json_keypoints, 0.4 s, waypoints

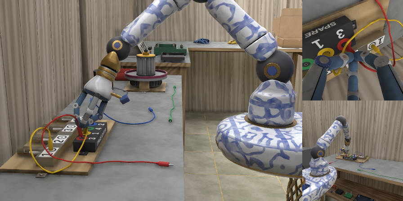R 634 126 91, 38 39 -84, 59 59 54, 0, tips 0 -6 144, 7 6 146, -8 6 146. Base. Camera 353 1152 441, 7 -96 -26, -100 -8 0
{"arm": {"points": [587.9, 79.1, 191.7, 627.5, 119.5, 85.4, 639.6, 131.6, 96.5], "thumb": [0.0, -5.5, 144.0], "index": [7.4, 5.8, 146.0], "middle": [-7.7, 5.7, 145.7]}, "base": [0.0, 0.0, 0.000]}

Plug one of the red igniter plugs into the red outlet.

{"arm": {"points": [588.1, 78.3, 191.6, 627.5, 118.5, 85.2, 639.6, 130.6, 96.2], "thumb": [0.0, -4.7, 144.2], "index": [2.2, 1.1, 142.9], "middle": [-1.2, 0.8, 142.2]}, "base": [-0.1, -0.1, 0.000]}
